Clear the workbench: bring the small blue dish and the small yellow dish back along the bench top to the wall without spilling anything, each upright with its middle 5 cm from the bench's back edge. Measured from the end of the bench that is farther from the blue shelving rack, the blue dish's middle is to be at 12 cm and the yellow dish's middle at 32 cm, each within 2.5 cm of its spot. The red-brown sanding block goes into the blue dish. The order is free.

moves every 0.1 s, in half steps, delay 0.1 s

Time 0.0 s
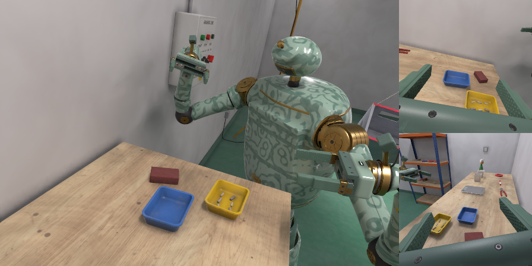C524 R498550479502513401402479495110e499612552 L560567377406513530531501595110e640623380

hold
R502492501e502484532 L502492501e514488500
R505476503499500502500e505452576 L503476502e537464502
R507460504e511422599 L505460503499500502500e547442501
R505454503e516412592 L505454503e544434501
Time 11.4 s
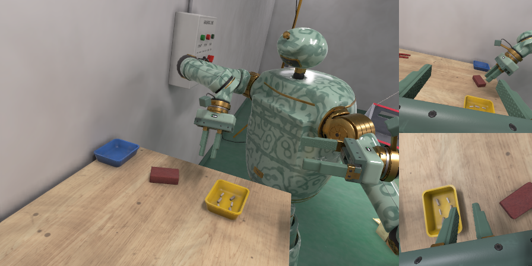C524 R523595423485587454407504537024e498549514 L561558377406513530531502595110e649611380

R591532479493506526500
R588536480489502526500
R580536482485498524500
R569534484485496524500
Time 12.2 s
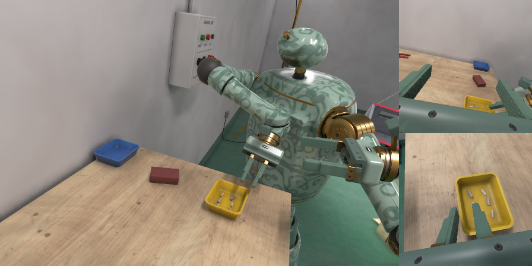C524 R550608417462571441409483538024e516546490 L561558377406513530531502595110e649611380

R500498500
hold
R500504500
R496522495
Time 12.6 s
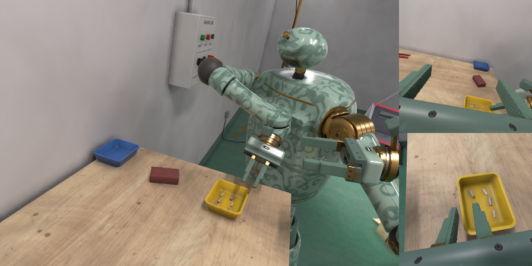C524 R550609417462571440409483538024e516546490 L561558377406513530531502595110e649611380

R494540491
R494548491
R495548492
R498542496
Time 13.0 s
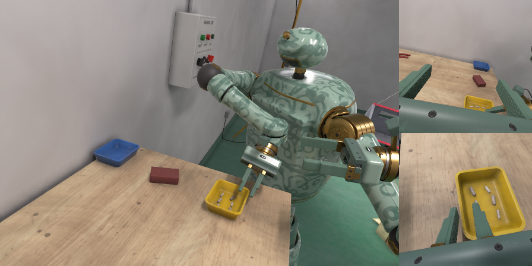C524 R549618415462571440409483538024e516553488 L561558377406513530531502595110e649611380

R500530500
R500514500
hold
hold
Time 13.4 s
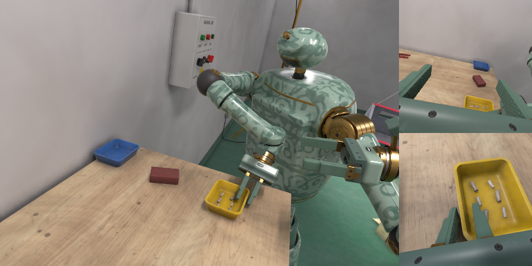C524 R549622414462571440409483538024e516556487 L561558377406513531531502595110e649611380

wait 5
R501498503500500500496
hold
R500498500500500500496
hold
R502500501500500500496
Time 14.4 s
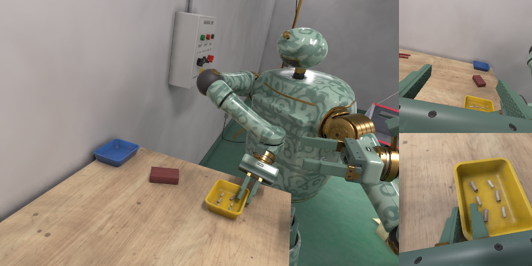C524 R549622414462571440409483538017e516555487 L561558377406513531531502595110e649611380

R502500501
R502500501500500500497
hold
R500498500500500500497
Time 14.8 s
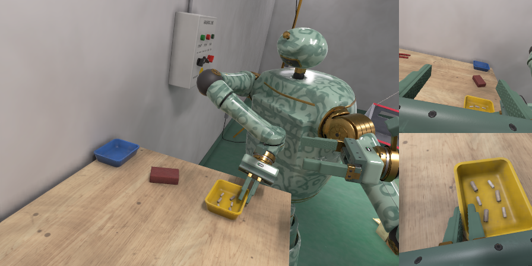C524 R549622414462571440409483538010e516555487 L561558377406513531531502595110e649611380

hold
R497498498500500500497
R482498487
R465498473
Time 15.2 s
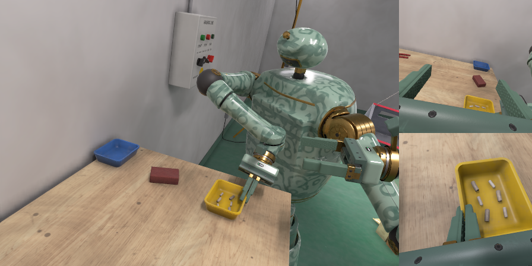C524 R548622414462571441409483538002e516556488 L561558377406513531531502595110e649611380

R442498464499502502500
R424498460e483506515
R412500464500502500506
R404500468
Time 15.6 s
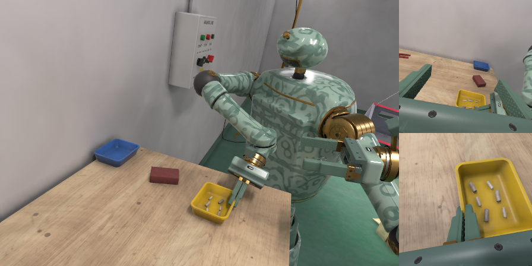C524 R535622406461570441410482539002e512558491 L561558377406513530531502595110e649611380

R399500477
R396500485
R398500493499502502500
R398500498
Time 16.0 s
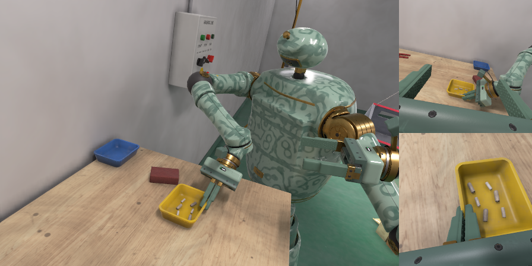C524 R513622401461571441410483539002e506562498 L561558377406513530531502595110e649611380

R397500502500502500500
R395502505
R396502508
R395502513500502500500
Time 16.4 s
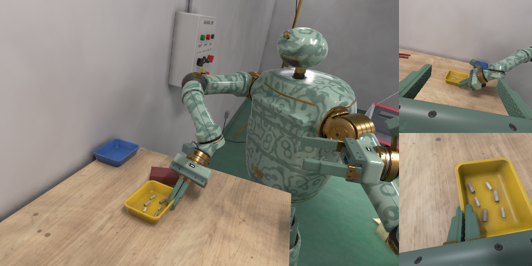C524 R491622402460571442410482540002e502565504 L561558378406513530531502595110e649611380

R396502515
R397502518499504502500
R398502519
R400502520
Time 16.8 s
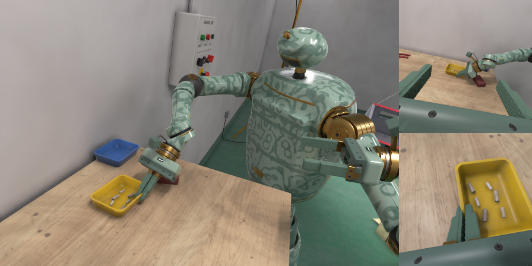C524 R469621405459571442411482542002e500568507 L561558378406513530531502595110e649611380

R405504521
R411504522
R422504520500502500500
R434504515
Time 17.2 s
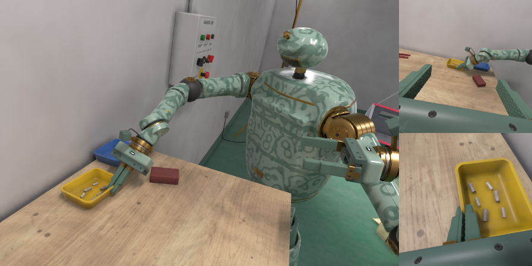C524 R450621410459571442411483542002e500571507 L561558378406513530531502595110e649611380

R450506511
R464506508
R483506504
R494506501
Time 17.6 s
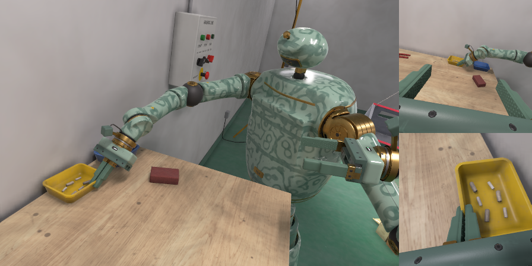C524 R440621412459571442411483542002e503574503 L561558378406513530531502595110e649611380

hold
hold
R500500500
hold
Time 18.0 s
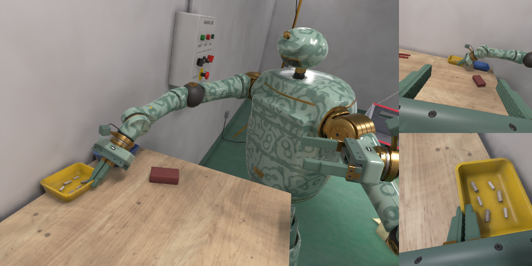C524 R439621412459571443411483543002e503574503 L561558377406513531531502595110e649611380

hold
hold
R503500499
R500498500
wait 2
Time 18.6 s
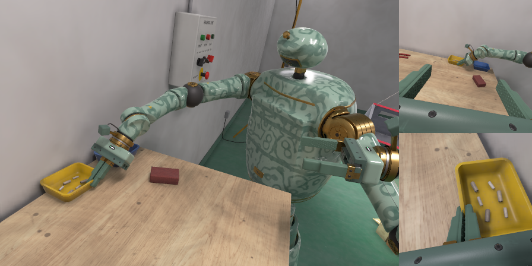C524 R439621413459571442411483543002e503574503 L561558377406513530531502595110e649611380

hold
R502500501500500500522
hold
hold
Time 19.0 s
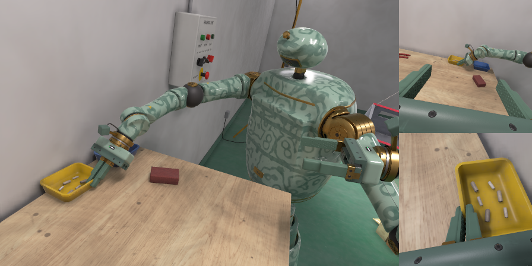C524 R439622413459571442411483543024e503574503 L561558377406513530531502595110e649611380

hold
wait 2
R507480497500500500540
R515462495500498500540
R531442500499490497540
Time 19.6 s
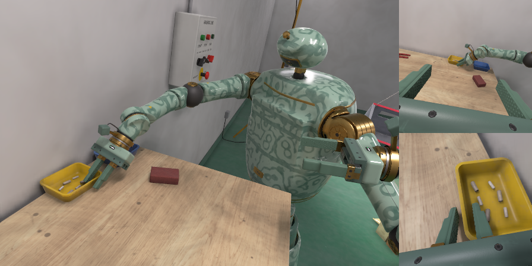C524 R440619412459571442411483542045e502571505 L561558377406513531531502595110e649611380

R546436512501482494540
R568448531503478492540
R586472544501478491500
R594490554502474489500
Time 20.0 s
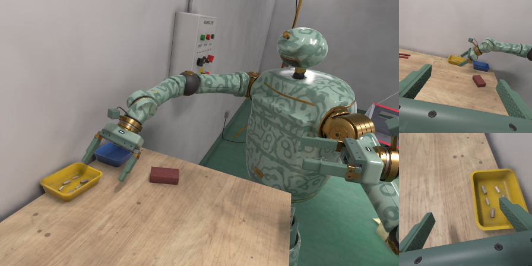C524 R451608416469573439406486531109e494563519 L561558377406513531531502595110e649611380

R597500556502468485500
R599506557502468485500
R597506556503470488500
R588508555502474489500
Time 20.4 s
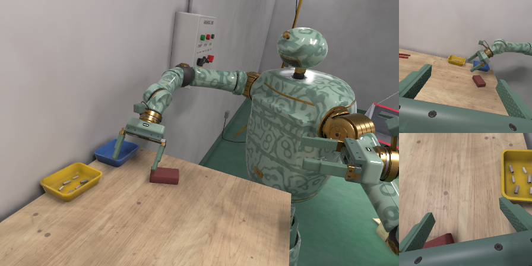C524 R471608427488575435401493511109e491562536 L561558377406513531531502595110e649611380

R579508551502478489500
R565508543503482492500
R552506535501486494500
R531504519
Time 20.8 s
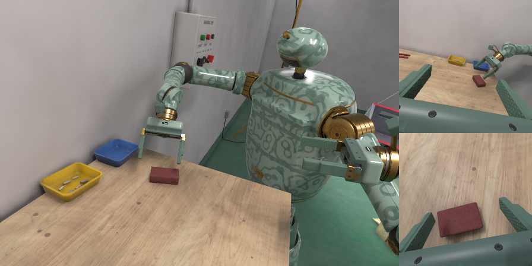C524 R486610437501576435400499496109e490563546 L561558378406513531531502595110e649611380

hold
hold
hold
hold
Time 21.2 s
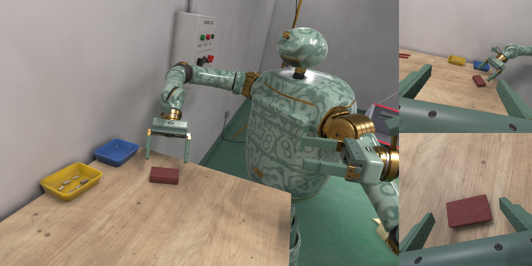C524 R488610439504576435400500494109e490564547 L561558377406513531531502595110e649611380

R499516497
R500536493
R501546491
R500544493
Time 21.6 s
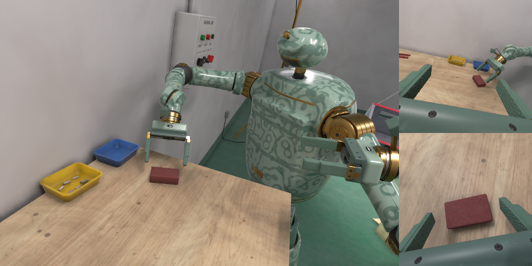C524 R488615438504576435400500494109e490567545 L561558377406513530531502595110e649611380

R499536497
R501528498
R503514499
R502504501
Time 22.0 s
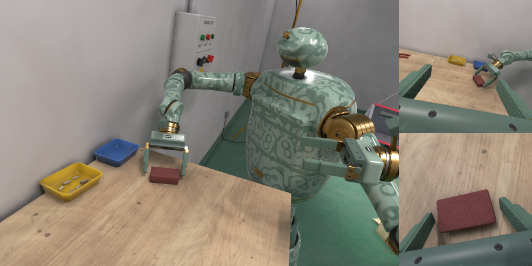C524 R488622437504576435400500494109e490571544 L561558378406513530531502595110e649611380

hold
hold
R500498500500500500497
hold
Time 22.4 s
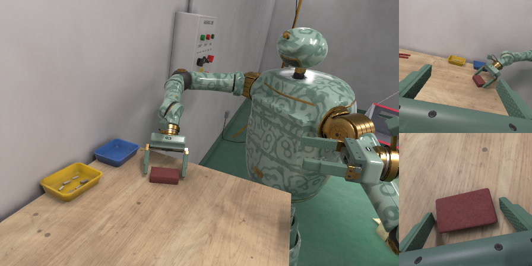C524 R488623437504576435400500494107e490571544 L561558377406513530531502595110e649611380

R500498500500500500497
hold
R502500501500500500497
hold
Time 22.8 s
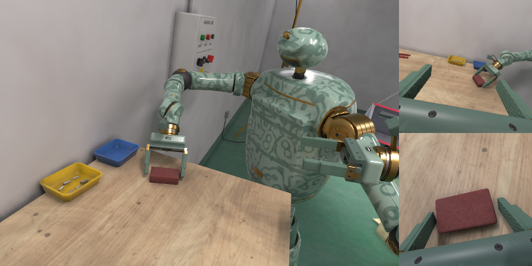C524 R488623437504576435400500494101e490571544 L561558377406513531531502595110e649611380

R502498501500500500497
R500498500
R500498500500500500497
hold
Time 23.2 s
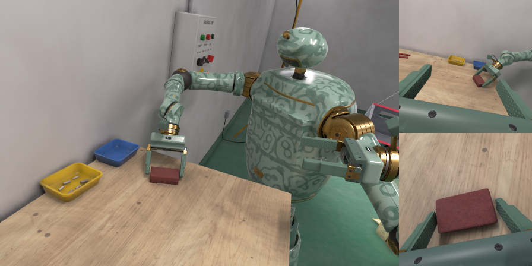C524 R488622437504576435400500494095e490570544 L561558377406513530531502595110e649611380

R502500501500500500497
hold
R499500502500500500497
hold
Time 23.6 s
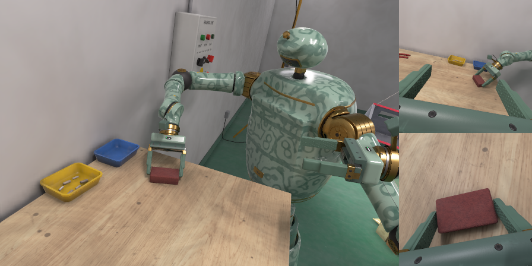C524 R488623437504576435400500494089e490571544 L561558377406513531531502595110e649611380

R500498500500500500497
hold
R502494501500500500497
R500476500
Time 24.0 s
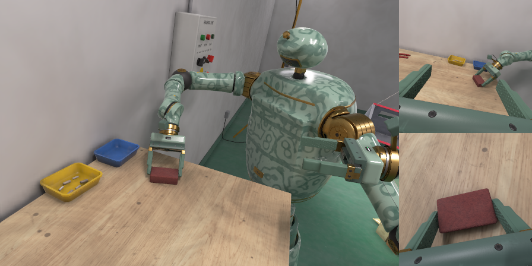C524 R488622437504576436400500494086e490570544 L561558377406513531531502595110e649611380

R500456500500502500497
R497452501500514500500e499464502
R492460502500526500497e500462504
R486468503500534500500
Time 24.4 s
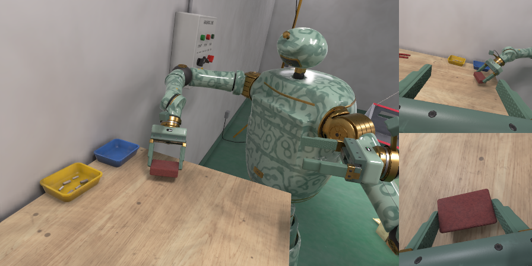C524 R487613437498576435400500504086e490564545 L561558377406513531531502595110e649611380

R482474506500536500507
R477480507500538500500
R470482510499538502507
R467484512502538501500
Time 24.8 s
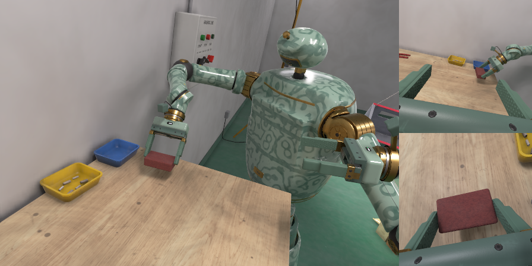C524 R482609438480576438405500531089e490560544 L561558377406513531531502595110e649611380

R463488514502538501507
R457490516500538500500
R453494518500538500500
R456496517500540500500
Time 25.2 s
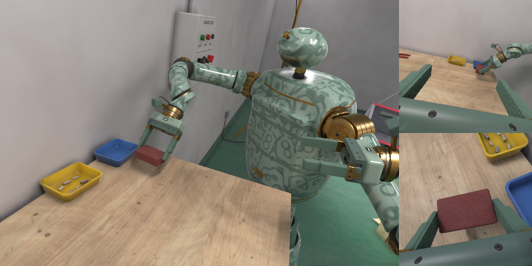C524 R473607442464576447417500556087e490558543 L561558377406513530531502595110e649611380

R465498514500538500507
R469498511501538503500
R471500513501538503507
R473500514500538500507
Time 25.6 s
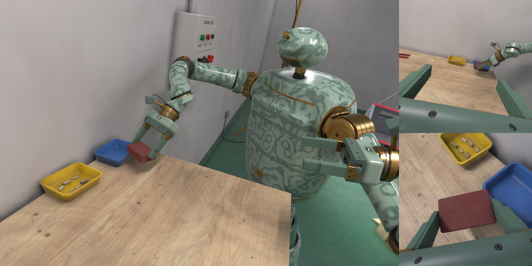C524 R466607444450576459437500577084e491556539 L561558377406513530531502595110e649611380

R472500515500538500507
R472500515500538500507e506484468
R473500516502538501507
R475500517502538501507
